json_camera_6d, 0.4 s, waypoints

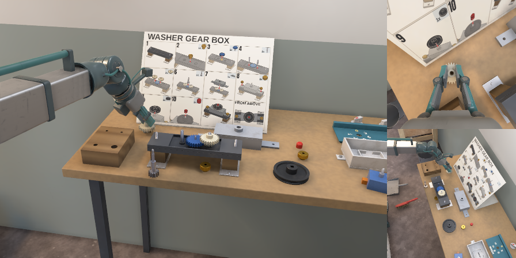R -142 -28 1026, 35 53 77, 77 31 -56, 17. Camera 507, 2 -88 -47
{"arm": {"position": [-0.142, -0.028, 1.026], "rotation": [0.536, -0.789, 0.302, 0.771, 0.311, -0.556], "gripper": 0.017}}

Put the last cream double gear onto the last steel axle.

{"arm": {"position": [-0.064, -0.050, 0.901], "rotation": [0.608, -0.755, 0.245, 0.694, 0.355, -0.626], "gripper": 0.000}}
